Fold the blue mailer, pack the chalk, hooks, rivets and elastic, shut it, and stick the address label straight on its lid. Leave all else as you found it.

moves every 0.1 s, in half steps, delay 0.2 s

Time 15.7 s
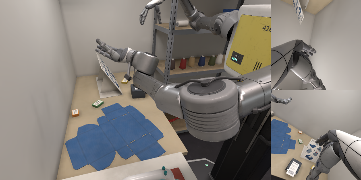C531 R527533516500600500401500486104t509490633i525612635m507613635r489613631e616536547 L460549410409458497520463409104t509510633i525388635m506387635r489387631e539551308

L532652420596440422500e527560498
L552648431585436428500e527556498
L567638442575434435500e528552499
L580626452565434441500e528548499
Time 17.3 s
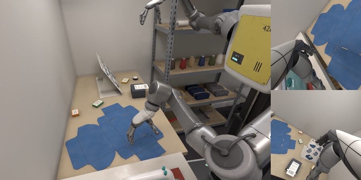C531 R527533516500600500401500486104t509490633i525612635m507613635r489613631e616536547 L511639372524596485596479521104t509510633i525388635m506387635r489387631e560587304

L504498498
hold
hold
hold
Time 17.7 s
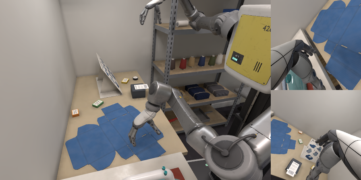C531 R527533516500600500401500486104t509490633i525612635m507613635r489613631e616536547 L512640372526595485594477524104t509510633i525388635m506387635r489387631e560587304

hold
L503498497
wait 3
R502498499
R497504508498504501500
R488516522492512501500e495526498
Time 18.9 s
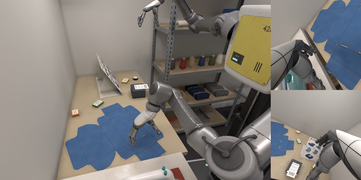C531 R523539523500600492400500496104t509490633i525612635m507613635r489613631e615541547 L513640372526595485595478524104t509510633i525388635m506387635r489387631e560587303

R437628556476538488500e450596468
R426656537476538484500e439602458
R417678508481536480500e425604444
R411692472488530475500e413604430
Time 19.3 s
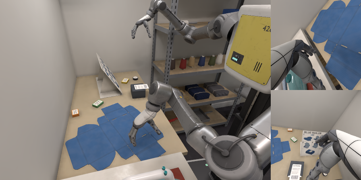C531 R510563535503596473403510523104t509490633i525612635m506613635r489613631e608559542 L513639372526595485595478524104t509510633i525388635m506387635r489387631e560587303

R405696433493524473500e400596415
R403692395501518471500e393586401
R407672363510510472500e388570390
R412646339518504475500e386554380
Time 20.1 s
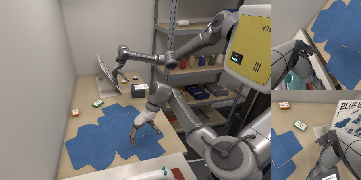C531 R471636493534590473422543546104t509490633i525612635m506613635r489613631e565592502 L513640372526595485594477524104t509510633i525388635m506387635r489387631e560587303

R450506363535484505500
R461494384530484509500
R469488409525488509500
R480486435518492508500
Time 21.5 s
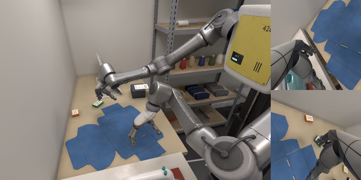C531 R454640451532594514414522546104t509490633i525612635m506613635r489613631e542590467 L513640372526595485594477524104t509510633i525388635m506387635r489387631e560587304

R504496498
hold
hold
R501540497 L501540497
R500582496 L498582494
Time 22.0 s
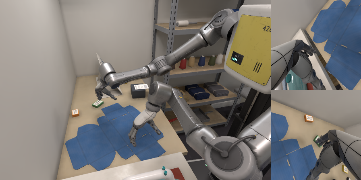C531 R454639451532594514414523546104t509490633i525612635m506613635r489613631e542590467 L513640372526595485594477524104t509510633i525388635m506387635r489387631e560587304

R500598496 L495598493
R498590496 L495590493501502502500e514520514
R503554497501500502500 L500556496
R504516498 L503516497501500502500
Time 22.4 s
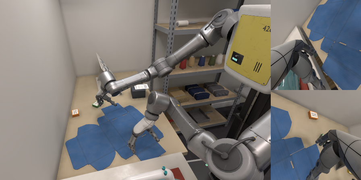C531 R453651450533593514414523546104t509490633i525612635m506613635r489613631e542591462 L512651371527595485594477524104t509510633i525388635m506387635r489387631e563591306

hold
hold
hold
L500500500
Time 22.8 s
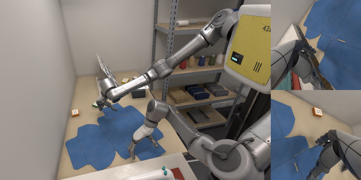C531 R453661450532594514414523546104t509490633i525612635m506613635r489613631e542592459 L511661371526595485595477523104t509510633i525388635m506387635r489387631e565593306

hold
R504498498
hold
hold
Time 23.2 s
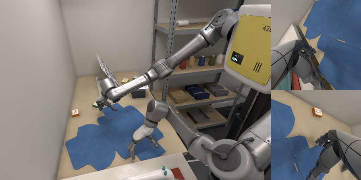C531 R453661450532594514414522546104t509490633i525612635m506613635r489613631e542592459 L511661371526595485595477523104t509510633i525388635m506387635r489387631e565593306

hold
R503524501 L504524500
R504548500 L505548502
R504542500 L504544500
R504522500 L504524498
R504506500 L504508500
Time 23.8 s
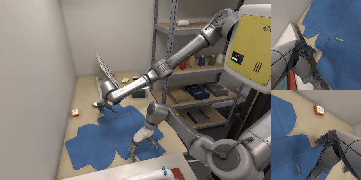C531 R453667450532593514414523546104t509490633i525612635m506613635r489613631e542592456 L512667371527595485595477523104t509510633i525388635m506387635r489387631e566595308

hold
hold
hold
hold
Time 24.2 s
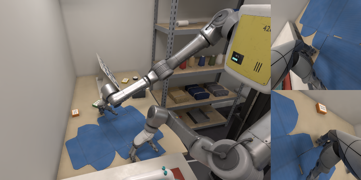C531 R453670450532594514414522546104t509490633i525613635m506613635r489613631e542592455 L512670371526595485595477523104t509510633i525388635m506387635r489387631e567596309

hold
R504502500i501500500 L502502499
R504506500 L502504499
L502504499
hold
Ri502500500
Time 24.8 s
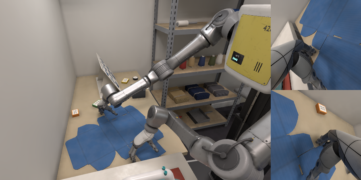C531 R453670450531594515414521546104t509490633i524612635m506613635r489613631e542592454 L512670371526595485595478523104t509510633i525387635m506387635r489387631e567596309

hold
hold
R510504503 L505502502
R518502506i503501500 L510500504i501500500
R537502515498504496500 L523498508499502498500
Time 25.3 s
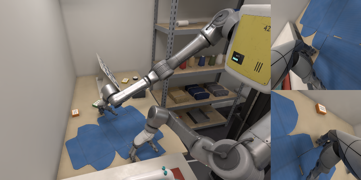C531 R453670450530594515414521546104t509490633i524612635m506613635r489613631e542592454 L512670371525596485595478523104t509510633i524388635m506387635r489387631e567596309

R555502523498508496500e535530548 L532498510499506498500e502502495
R564502525498508496500i500497501 L537500511499508498500e503502492
R565502527500508496500i499497501 L537500511501508497500e506504493
R562502524500510496500i499497501 L536500509501508497500i501502501e508504494
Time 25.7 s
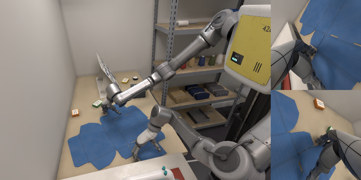C531 R461670453530594514415520549104t509490633i527614634m507614635r489613631e548597462 L517670373525595484595478520104t509510633i525387635m506387635r489387631e568597309

R561502523498510494500i499500500 L533500508500508500500e507504495
R561502523498510496500m500498501 L533500508500508500500
R563502526498510496500i499501500 L534500510499508498500i500501500
R564502524498508496500 L534500510499510498500
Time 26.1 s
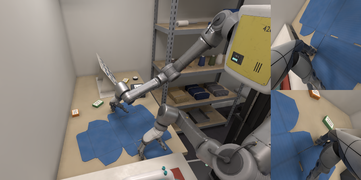C531 R474670458532594511418521554104t509490633i526611635m506614635r489613631e559604472 L524670375524596483597478514104t509510633i525388635m506387635r489387631e570598307

R562504524500508496500i499501500 L535500512502510499500
R562504524500510496500 L534500510502508499500i500497499
R562502524498510496500m500498500 L534500510499508498500i500495499
R564502524498508496500 L534500510499508498500i501494498
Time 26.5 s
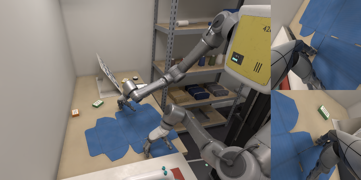C531 R486670463532594510422521559104t509490633i525612635m507613635r489613631e570609479 L531670378523596481597478508104t509510633i525392636m506387635r489387631e572600306

R562502524498508496500e542508524 L537500511499508498500e504502498
R562502524498510496500e542506524 L536500509499508498500
R561502523498510496500e543506521 L534500510500508500500
R563502522500508496500i501502499m500500501 L534500510500508500500i500502501
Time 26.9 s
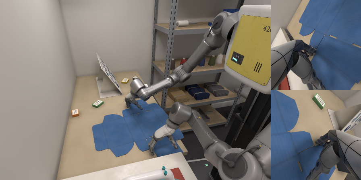C531 R499670468533594507426521563104t509490633i524610636m507612635r489613631e581612485 L539670380522595479598478502104t509510633i525385634m506387635r489387631e574601305

R563502522499508498500 L534500510501508497500
R562502524499510498500 L534500510501508497500i500503501
R562504524498510496500i500504499 L533500508500508500500i500503501
R562502524498510496500 L534500510500508500500
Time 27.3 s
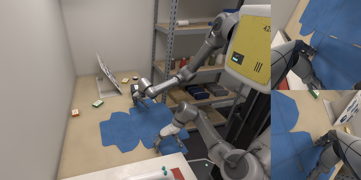C531 R512670473533594505429521568104t509490633i525608636m507612635r489613631e593614489 L546670382521595478597478496104t509510633i525385634m506387635r489387631e576602305

R559502523498508496500 L532500509499508498500i500503501
R538504515 L521500504
hold
Rm500501501
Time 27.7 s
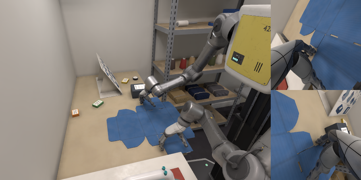C531 R524670478534594503434521572104t509490633i525612635m507612635r489613631e604614493 L552670384519595477597478490104t509510633i525387635m506387635r489387631e578604306

R504504498498502496500 Li501503501
Rm500501500
hold
R507504501 L506500500e496498500
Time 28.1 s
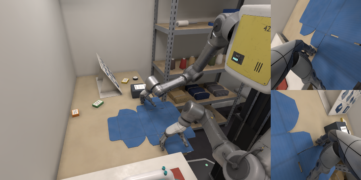C531 R524670478534594504434521572104t509490633i525612635m506612636r489613631e605614493 L553670384519595477597478490104t509510633i525388635m506387635r489387631e579604306

R507502501499500498500e499496507 L511500500500498500500e498500501
R508502499499498498500m499501501 L512500502
L512500502499498498500
R506502500 L509500501
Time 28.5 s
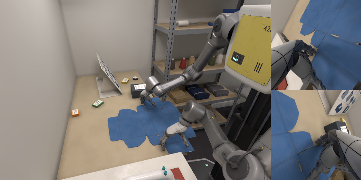C531 R524670478534594504434521572104t509490633i525612635m507613635r489613631e605614494 L554670384519595477597478491104t509510633i525388635m506387635r489387631e578604306

Li500502500
hold
hold
Rm500499500
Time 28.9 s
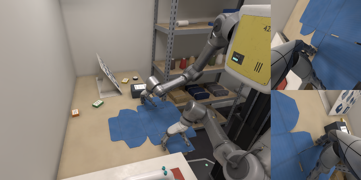C531 R525670478534594504433521571104t509490633i525612635m506614635r489613631e605614494 L555670385520595477597478492104t509510633i525388635m506387635r489387631e579605306

R504504498497500499500 L503502497i500504501 B500500499
R500502496497498499500 L501502493500498500500i500506502 B500500497
R496502491 L503502490i499507502 B500501494
R492502486498498496500m501499501 L504502488499496498500i499508502 B500501492
R491502482498496496500 L503502486499494498500i499509502 B500501490
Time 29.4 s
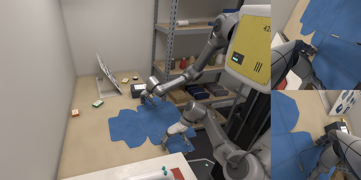C531 R525670478534594504433521571104t509490633i525612635m506613635r489613631e606614494 L555670385519595478597478492104t509510633i525389635m506387635r489387631e579605306

R489502479497496499500 L503502486499494498500 B500501488
R488502477497494499500 L504502483499494498500 B499501486
R485502474497492499500 L505502481499494498500i501505501 B499501484
R482504471497494499500m502499500 L506502478499494498500i501505501 B500501482
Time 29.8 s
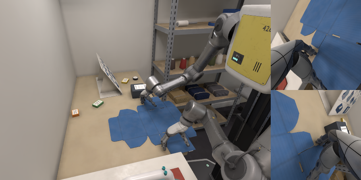C531 R524670478534594504433521571104t509490633i525612635m506613635r489613631e606615493 L555670385519596478597478492103t509510633i524395636m506387635r489387631e578605306

R481504469497494499500m502498500 L505502476499492498500i501505501 B500501481
R477502466499492498500 L503502475501492497500 B499501480
R477502464499490498500 L503502475499492498500e503496481 B499502479
R477502464497490499500 L505502474499492498500e502496484 B499502478
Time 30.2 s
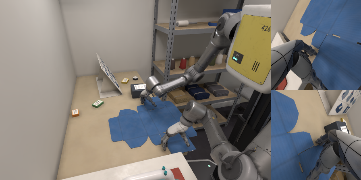C531 R524670478534594504433521571104t509490633i525612635m507613635r489613631e606615492 L555670385519596478597479492102t509510633i524397637m506387635r489387631e575605306

R476502462497492499500 L505502474499490498500e508498482 B500501477
R476502462497492499500m500499501 L506502472499490498500 B500501477
R476502462497490499500 L504502472499490498500 B499502477
R476502462497490499500i501500500 L505502474499492498500 B499502477
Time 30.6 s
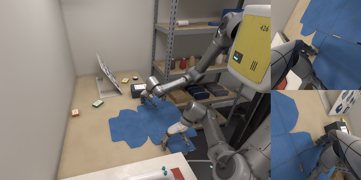C531 R525670478534594504433521571104t509490633i525612635m507613635r489613631e607616490 L555670385519596478597479492101t509510633i524398637m506387635r489387631e571605306

R477502464497490499500 L505502474499492498500 B500502477
R477502466497492497500 L505502474499490498500 B500502477
R477502466497492497500i500501500e469496487 L503502475499492498500i501501500 B499501478
R480504467499492498500e472496490 L504502477499492498500 B499501480
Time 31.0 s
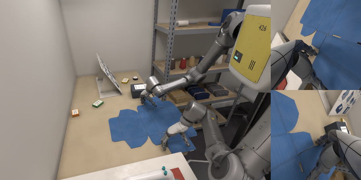C531 R525670478534594504433521571104t509490633i525611635m507613635r489613631e608616488 L555670385519596478597479492101t509510633i524398637m506387635r489387631e568605306

R482504473497494499500 L504502479499492498500 B499501482
R483502475497494499500 L505502481499494498500 B500501483
R486504476497494499500 L504502483499494498500 B500501484
R487504479499496498500m499499500 L502502484499494498500 B500501486
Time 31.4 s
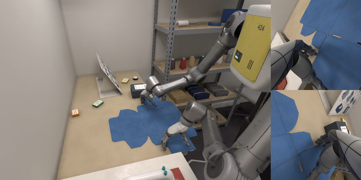C531 R525670478534594504433521571104t509490633i525612635m507613635r489613631e608615487 L555670385519596478597478492101t509510633i524398637m506387635r489387631e565605306

R491502482499496498500 L503502486499496498500e497496493 B499501488
R492502486497496499500 L503502490499496498500 B499501490
R495502489 L503502492 B500501492
R497502493 L504502494 B500500494
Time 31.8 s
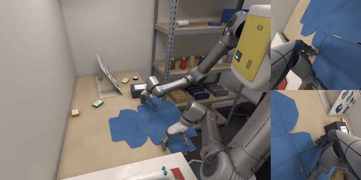C531 R525670478534594504433521571104t509490633i525613635m507612635r489613631e609615485 L555670385519596478597479492101t509510633i524398637m506387635r489387631e562604306

R498502496499500498500i499499500
L502502499499500498500
hold
hold
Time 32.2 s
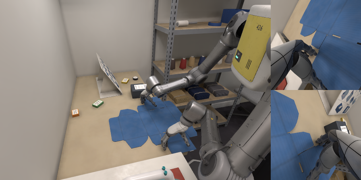C531 R525670478534594504433521571104t509490633i525613634m506612635r489613631e610615485 L555670385519596478597478491101t509510633i524398637m506387635r489387631e561604307

R511468491502504506500 L488464498502496499500
R526442479503510512500i500498501m500500501 L478432498504490498500
R547454468506514519500i500500501m500501500 L470446500506482498500i500493499e487488495
R567480462507518523500 L467476503509474496500i500490498e495494498
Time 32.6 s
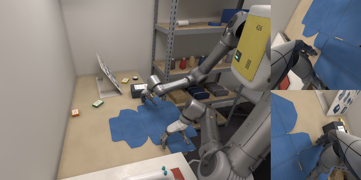C531 R526666477531595504434518573104t509490633i524612635m506612635r489613631e611616485 L553665385520596479597478494101t509510633i525399637m506387635r489387631e560604306

R574496459508522525500 L467492503511468495500i500491498e502502499
R576502458509522527500 L467500505511468495500
R575504456509522527500e578516468 L467504505509470496500
R573510457508520525500e573510468 L467504505510468498500
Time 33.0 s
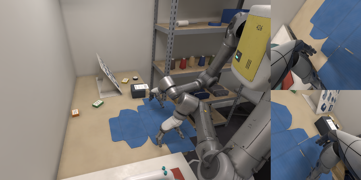C531 R539662468513599506443503582104t509490633i524611635m506613635r489613631e625620480 L546660386526596491596475512104t509510633i525388635m506387635r489387631e560603305

R563528463508518520500e563506470 L467504505512468497500
R551542471507514517500 L469504504512470497500
R530532483504508509500 L469504504510470498500
L472504505510470498500
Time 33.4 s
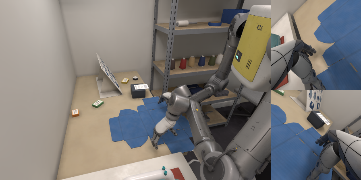C531 R553666460497599512456488589104t509490633i524611635m506613635r489613631e642623473 L539661387530595506590470532104t509510633i525387635m506387635r489387631e562604305

R502500499 L484502502506482498500
L496500502502494499500
hold
hold
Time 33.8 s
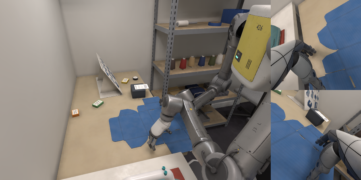C531 R555669459495599513459486590104t509490633i524611635m506613635r489613631e646623471 L534662389531594516582465545104t509510633i525387635m506387635r489387631e564606307

hold
hold
R501500502 L501500502
hold
R503500501
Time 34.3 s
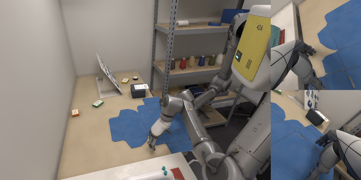C531 R555669459495599513458486590104t509490633i524611635m506613635r489613631e646623471 L534662389530594516582466546104t509510633i525387635m506387635r489387631e564607307

L503498501
hold
hold
Lt499510496i501498499m500515500r500511501
Lt498520491i502510503m500518501r500518503
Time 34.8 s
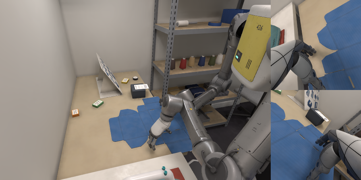C531 R555669459495599513458486590104t509490633i524611635m506613635r489613631e646623471 L534662389530594516582466545104t509510633i525387635m506387635r489387631e564607307

Lt498520490i504518504m501513502r499518502
Li504519503m501517498r498518500
Li501519502m500517498r499518499
Li499518500m500516497r500517498
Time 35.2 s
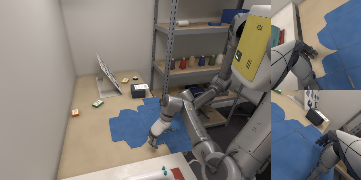C531 R555669459495599513458486590104t509490633i524611635m506613635r489613631e646623471 L534662389530594516582466545104t506530624i529402639m507405637r488406634e564607307

Li497518499m499513498r501517496
Li497518498m499513498r501516495
Li497517496m499512497r501516494
Li498514496m500512497r500513495
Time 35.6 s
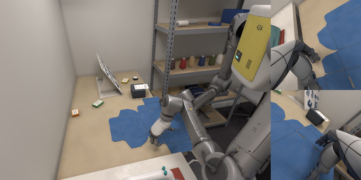C531 R555669459495599513458486590104t509490633i524611635m506613635r489613631e646623471 L534662389530594516582466545090t506532622i527426639m507427633r488430630e564607307

Li498510496m500512496r500512496
Li498508496m500512496r500510496
Li499506497m499511496e492494497
Li499505496e471478492
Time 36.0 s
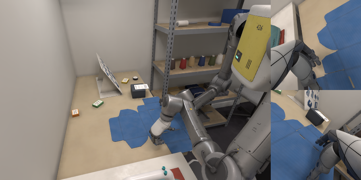C531 R555669459495599513458486590104t509490633i524611635m506613635r489613631e646623471 L534662389530594516582466545072t506532622i524444634m506443629r488448624e564607307

Li499504497e452464489
Li499504497e442456491
Li500502498e445454492
R503504501 L503508490e470470491
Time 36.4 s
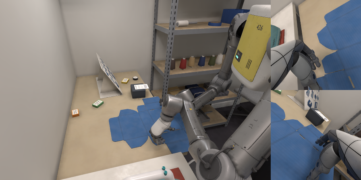C531 R555669459495599513458486590104t509490633i524611635m506613635r489613631e646623471 L534662389530594516582466546065t506532622i523451629m505452626r488452622e559602306

R503512501 L506522482e497490486
R502512499 L508530484
R502508499 L505532487
R502506499 L501534493
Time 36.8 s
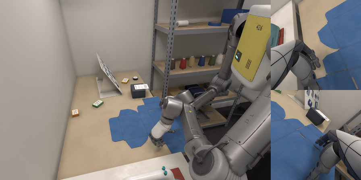C531 R555670459495599513458486590104t509490633i524611635m506613635r489613631e646623471 L534665387530594516582466546064t506533622i523453627m505452626r488452622e552596304

R503508501 L503534497
R501510502 L502522499
R502510499 L501506502
R502506499501500502500 L498500516
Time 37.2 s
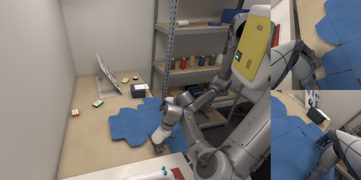C531 R555672459495599512458487590104t509490633i524611635m506613635r489613631e646623471 L535673385531594516582465546064t506532622i523453627m505452626r488452622e555598303

L494498533
L491496541e483504537
R500500500500498500500 L490498539e483502537
R497498497497490497500 L495498526
